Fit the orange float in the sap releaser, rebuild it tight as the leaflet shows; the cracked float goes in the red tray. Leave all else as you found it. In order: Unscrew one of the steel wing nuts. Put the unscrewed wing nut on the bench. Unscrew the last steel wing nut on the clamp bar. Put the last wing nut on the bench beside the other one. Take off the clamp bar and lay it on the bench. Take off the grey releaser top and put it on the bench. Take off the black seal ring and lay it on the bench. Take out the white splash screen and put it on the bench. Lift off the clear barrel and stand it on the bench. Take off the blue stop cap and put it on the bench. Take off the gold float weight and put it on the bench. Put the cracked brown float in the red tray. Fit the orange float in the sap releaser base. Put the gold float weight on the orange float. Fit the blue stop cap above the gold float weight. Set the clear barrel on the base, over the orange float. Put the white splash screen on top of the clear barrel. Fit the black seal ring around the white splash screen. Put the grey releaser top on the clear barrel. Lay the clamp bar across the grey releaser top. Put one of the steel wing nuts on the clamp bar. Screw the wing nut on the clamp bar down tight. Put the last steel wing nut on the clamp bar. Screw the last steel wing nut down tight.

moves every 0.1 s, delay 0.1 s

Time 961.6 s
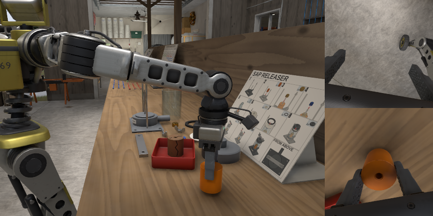C513 R526574383500600500467500406052e455505373 L299529594500600500570500429110e267477529

R493474529500497500500
R490481542500495501500
R488486548500495501500e505500503
R488488550500495500500e508502505
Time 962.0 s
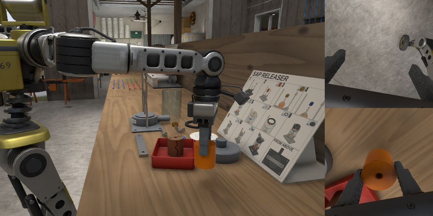C513 R522564398500600500472500404052e455505373 L299529594500600500570500429110e267477529

R488487551500495500500
R487487551500495500500
R487487550501495501500
R488487550501495501500
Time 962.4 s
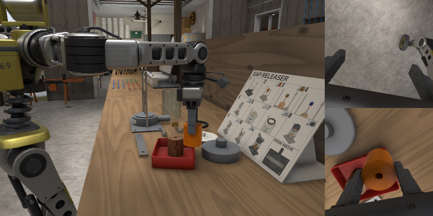C513 R516558420501600499479499402052e460503377 L299529594500600500570500429110e267478529

R488487550500494500500
R488488550500494500500
R488487550501495500500
R488487550501495500500
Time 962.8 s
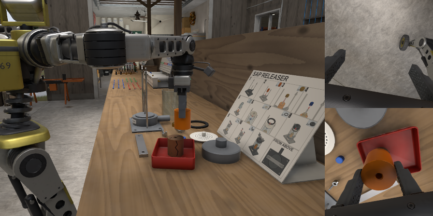C513 R511553442500600499488499401052e469501385 L299529594500600500570500429110e267478529

R488487550500495500500
R488487550500495500500e523489533
R487487551500495501500e522486535
R488487550500495500500
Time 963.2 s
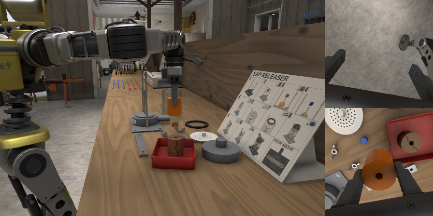C513 R505547464500600499495499400052e480496399 L299529594500600500570500429110e267477529

R488487550501494500500
R488487550501494500500
R488487550500495500500
R488487550500495500500
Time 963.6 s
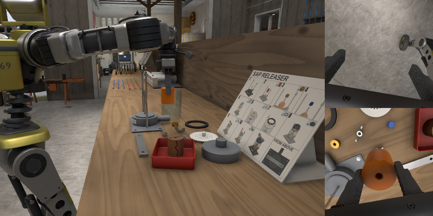C513 R500541486500600499504499400052e487491418 L299529594500600500570500429110e267477529

R487487550501495500500e506487546
R488487550501495500500e502485546
R488487550501495500500e499488547
R488487550500495500500
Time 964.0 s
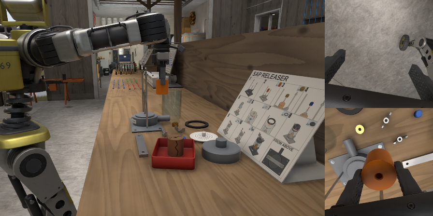C513 R494536508500600500511500401052e488485439 L299529594500600500570500429110e267478529

R483489543500495500500
R477492531501496499500
R470495516501498499500
R465497503500499500500
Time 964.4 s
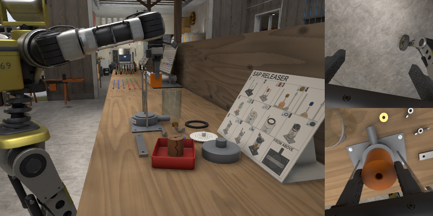C513 R486532524501600500517500402052e485483453 L299529594500600500570500429110e267478529

R470503497
R483509497
R494509498
R498504499
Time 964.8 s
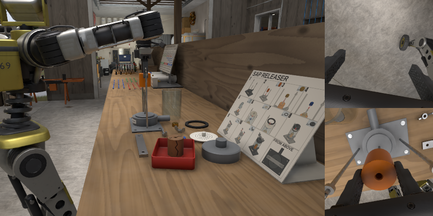C513 R475533524500600500518499402052e486483453 L298529594500600500570500429110e267478529

R499501500
hold
hold
R501503500
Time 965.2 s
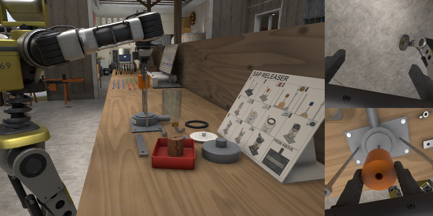C513 R475534524500600500518499402052e486484453 L299529594500600500570500429110e267478529

R500507499
R500513499
R500517500
R501524500
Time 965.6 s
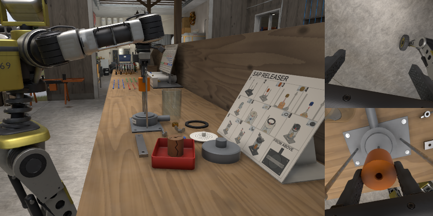C513 R475539524500600499518499402052e486486453 L299529594500600500570500429110e267478529

R500532500
R500537500
R500538500e502515500
R500534500e501512501
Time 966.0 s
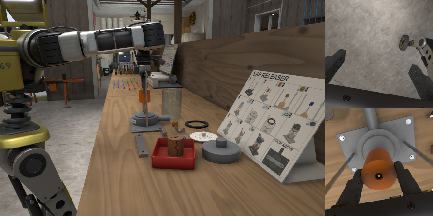C513 R475555524500600499518499402052e487493453 L299529594500600500570500429110e267477529

R500529500e500511503
R500522500
R500514501
R500508500
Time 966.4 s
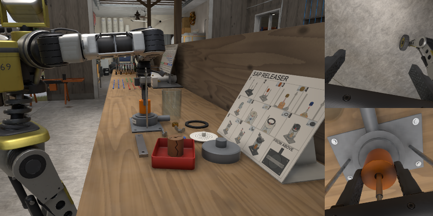C513 R475565524500600499518499402052e487497454 L299529594500600500570500429110e267478529

hold
hold
R500501500500500500517
hold
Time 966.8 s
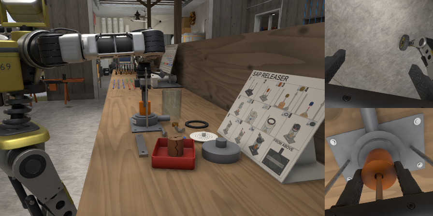C513 R475565524500600500518500402066e487497454 L299529594500600500570500429110e267478529

hold
R500493500
R500484500
R504479501
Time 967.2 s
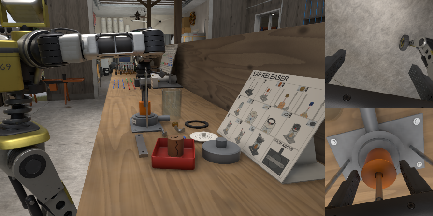C513 R475562524500600500518500402069e487496454 L299529594500600500570500429110e267478529

R511481502
R523488504
R535496505500501500489
R538503502500506500500
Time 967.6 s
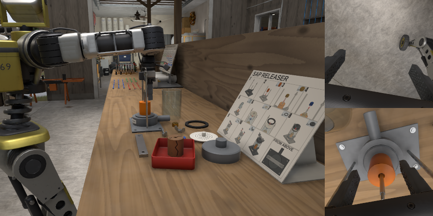C513 R485557525500600500517500401068e487494454 L299529594500600500570500429110e267478529

R533508496500511500500
R528511492500515500500
R525513490500518500500
R523514488500519499500
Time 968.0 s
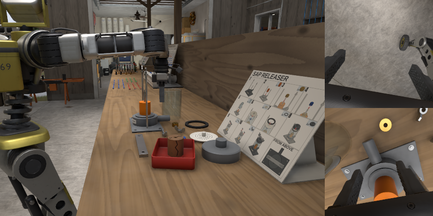C513 R498561523499600500496500400058e488497452 L299529594500600500570500429110e267478529

R523514488500519499500
R520516490501517500500
R517520492501514500500
R512522494500510500500
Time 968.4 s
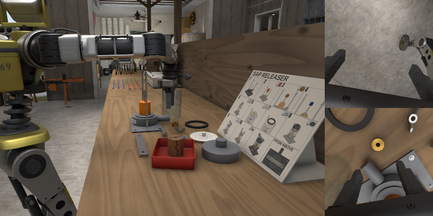C513 R506569518500600500471500404058e488501449 L299529594500600500570500429110e267478529

R505521497e500505503
R501514499e499502502 Le499501500
R500505500 Le500496500
hold
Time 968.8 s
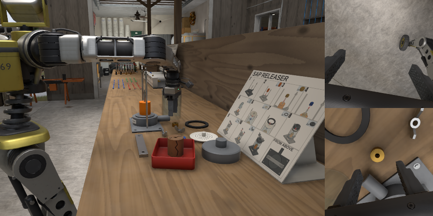C513 R508575517500600500467500406058e488502450 L299529594500600500570500429110e267478529

hold
R501502500
R503510499
R506519498
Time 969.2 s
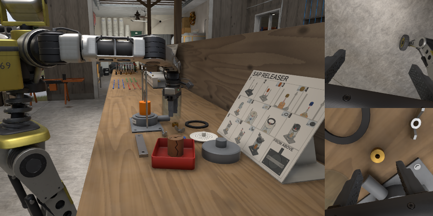C513 R508577517500600500467500406058e488503450 L299529594500600500570500429110e267477529

R506525498
R505526499
R503521499
R501513500
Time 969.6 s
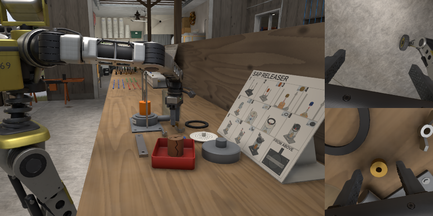C513 R511587516500600500467500406058e487509452 L299529594500600500570500429110e267477529

R500506500
hold
hold
R500500500500501499460
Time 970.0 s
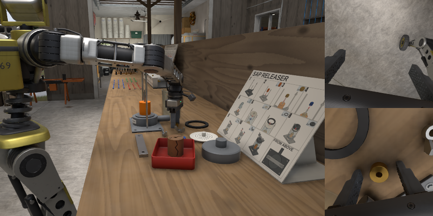C513 R511589516500600500467500406058e487510453 L299529594500600500570500429110e267477529

R500500500500501499460
R500500500500500500460
R500500500500500500490
R500498500500500500490
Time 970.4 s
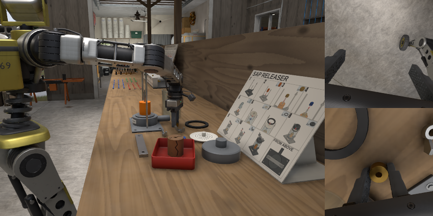C513 R511589516500600500466500406029e487509452 L299529594500600500570500429110e267477529

R500490500500500500490
R500480500
R499466501500499500500
R497456501
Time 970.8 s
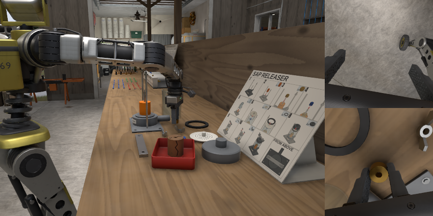C513 R510580517501600500467500406029e488505451 L299529594500600500570500429110e267477529

R492454502500497501500
R486457503500494501500
R480461504499491500500
R474464505499489500500
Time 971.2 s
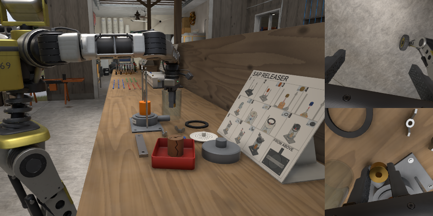C513 R505561518500600500475500403029e488497448 L299529594500600500570500429110e267477529

R467469507500487500500
R463473508500485500500
R460475509500483501500
R458476509500482501500
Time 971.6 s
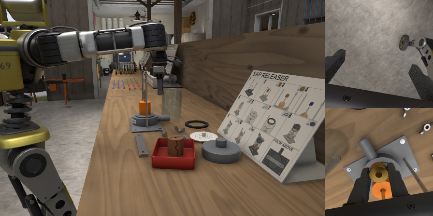C513 R489549521500600500497500400029e488491449 L299529594500600500570500429110e267477529

R462480508500484500500e496486510
R469485506500487500500
R481495504499492501500
R491504502500496501500
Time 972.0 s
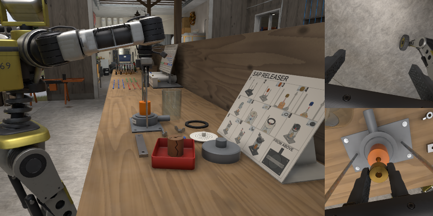C513 R476542524500600500517500401029e486487452 L298529594500600500570500429110e267477529

R497506501
R499502500500500500500
hold
hold
R500504500
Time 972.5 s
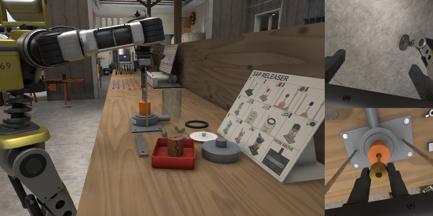C513 R475544524500600500518500402029e486488453 L299529594500600500570500429110e267477529

R500508500
R500511500
R500513500
R500519500
